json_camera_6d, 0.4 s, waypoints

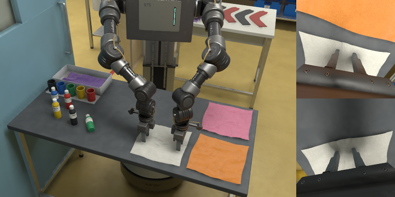R -14 196 1605, -1 80 60, 32 -57 76, 37. L 156 232 1561, -1 80 60, -32 57 -76, 37. Base. Camera 1142, 1 -80 -61
{"right": {"position": [-0.014, 0.196, 1.605], "rotation": [-0.946, -0.204, 0.252, 0.324, -0.569, 0.756], "gripper": 0.037}, "left": {"position": [0.156, 0.232, 1.561], "rotation": [0.946, 0.203, -0.253, -0.324, 0.569, -0.756], "gripper": 0.037}, "base": [0.000, 0.000, 0.000]}

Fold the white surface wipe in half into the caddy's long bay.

{"right": {"position": [-0.015, 0.199, 1.607], "rotation": [-0.946, -0.204, 0.252, 0.324, -0.570, 0.755], "gripper": 0.032}, "left": {"position": [0.156, 0.236, 1.563], "rotation": [0.946, 0.203, -0.253, -0.325, 0.568, -0.756], "gripper": 0.032}, "base": [0.000, 0.000, 0.001]}
